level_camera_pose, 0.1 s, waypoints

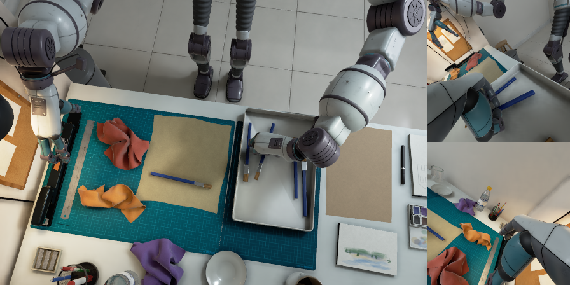R -383 812 272, 0 100 0, -14 0 -99, 119, tips 21 -14 152, 30 130 154, 6 130 155. L 178 1020 279, 1 100 0, 97 -1 -25, 0, tips 24 -44 132, 27 -71 135, 9 -55 80. Base. Camera 1038, 1 96 29, 100 -1 0
R404703318500600500486500401119t500500500i500500500m500500500 L545755320501600500597499475000t500500500i500500500m500500500 B500500500

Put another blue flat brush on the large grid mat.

L545749320501600500597499475000t501496498i500505497m500499498
